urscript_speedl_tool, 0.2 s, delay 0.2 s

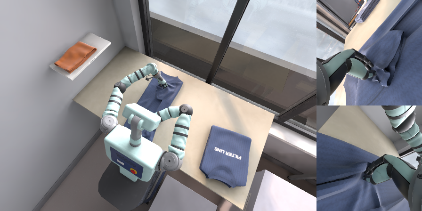R -191 1137 453, -1 100 4, -44 -4 90, 3, tips 12 32 104, 17 46 105, 4 47 105. L 1 1133 759, 4 100 -2, -86 5 50, 10, tips 12 -29 104, 17 -51 105, 3 -51 105. Base. Camera 1151, -3 89 46, 100 3 0

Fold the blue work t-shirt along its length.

speedl(in_tool([0.001, 0.007, -0.001, 0.01, -0.01, 0.12]), a=5) # right
rq_move(241) # right
set_thumb([0.000, 0.000, 0.000]) # right
set_index([0.000, 0.000, 0.000]) # right
set_middle([0.000, 0.000, 0.000]) # right
speedl(in_tool([-0.002, -0.011, 0.003, -0.03, 0.00, 0.15]), a=5) # left
rq_move(223) # left
set_thumb([0.000, 0.000, 0.000]) # left
set_index([0.000, 0.000, 0.000]) # left
set_middle([0.000, 0.000, 0.000]) # left
set_base([0.000, 0.000, 0.00])
